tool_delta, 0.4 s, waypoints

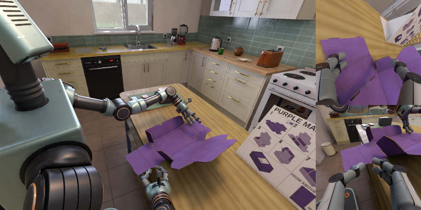R -2 586 408, -17 34 93, 98 -1 18, 16, tips 0 -17 145, 12 17 147, -12 16 147. L 242 562 737, 68 59 -43, 9 -66 -75, 105, tips 0 62 146, 12 -61 147, -12 -60 147. Base. Camera 1473, 1 52 85, 100 -3 0

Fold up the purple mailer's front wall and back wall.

R517494553500499501501t500500501i500500500m500500500 L498496501500500499506t500500500i500500500m500489498 B500500500
